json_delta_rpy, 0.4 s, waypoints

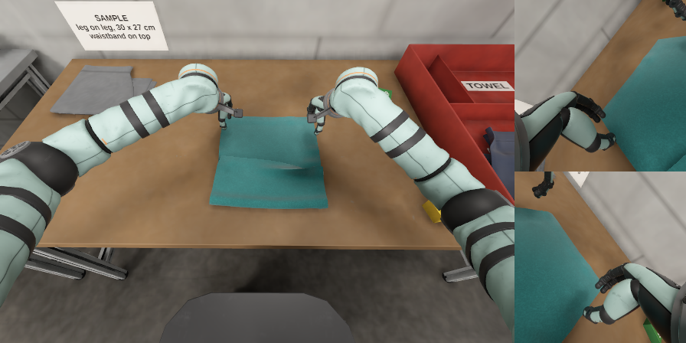R 600 -157 880, -1 0 -100, 98 17 -1, 36, tips 13 16 104, 18 64 105, 3 65 105. L 617 89 878, 0 0 -100, -99 14 0, 30, tips 13 -20 104, 18 -61 105, 3 -63 105. Base. Head 0 49. Camera 143 0 1343, 55 0 -84, 0 -100 0

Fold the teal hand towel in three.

{"right": {"position": {"x": 46.4, "y": 1.6, "z": -15.4}, "rotation": {"roll": 0.1, "pitch": -0.4, "yaw": -3.5}, "thumb": {"thumb_x": -1.0, "thumb_y": -1.0, "thumb_z": 0.1}, "index": {"index_x": 0.0, "index_y": -1.2, "index_z": 0.3}, "middle": {"middle_x": 0.0, "middle_y": -1.4, "middle_z": 0.0}}, "left": {"position": {"x": 37.2, "y": -2.6, "z": -16.4}, "rotation": {"roll": 0.0, "pitch": -0.3, "yaw": 2.6}, "grip": 0.43, "thumb": {"thumb_x": -0.9, "thumb_y": 4.2, "thumb_z": 0.9}, "index": {"index_x": 0.0, "index_y": -1.7, "index_z": 0.9}, "middle": {"middle_x": 0.0, "middle_y": -0.3, "middle_z": 0.4}}, "base": {"forward": 0.0, "left": -0.2, "turn_left": 0.0}, "head": {"pan": 0.1, "tilt": -0.1}}
